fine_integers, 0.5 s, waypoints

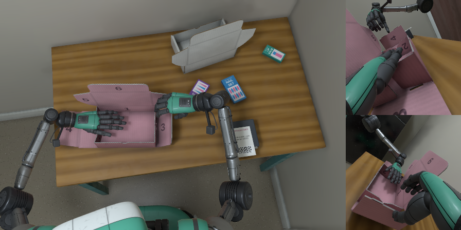R 507 -148 959, 2 39 -92, 9 91 40, 54, tips 15 11 124, 21 80 125, 4 80 125, -12 81 122, -28 83 109. L 498 107 806, -12 -46 -88, -3 89 -46, 28, tips 54 -105 73, 27 -143 97, 5 -153 102, -18 -145 97, -40 -123 85. Base. Camera 127 -153 2111, 31 -1 -95, -5 -100 0
50750,-14789,95944,1400,30670,6324,5415,1524,1126,12434,2110,8046,12549,419,8034,12539,-1231,8117,12195,-2764,8263,10922,49758,10711,80595,-17,-29311,7235,2824,5367,-10507,7340,2681,-14347,9685,474,-15316,10153,-1760,-14507,9718,-4029,-12251,8490,0,0,0

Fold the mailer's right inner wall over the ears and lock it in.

50767,-24564,90897,1108,30756,6409,5260,1512,1237,12447,2105,8072,12549,422,8040,12535,-1228,8136,12197,-2754,8242,10912,49607,10745,78874,56,-29054,7239,2900,5051,-10433,7522,2680,-14325,9708,482,-15319,10147,-1755,-14505,9723,-4027,-12237,8542,9,-3,-4
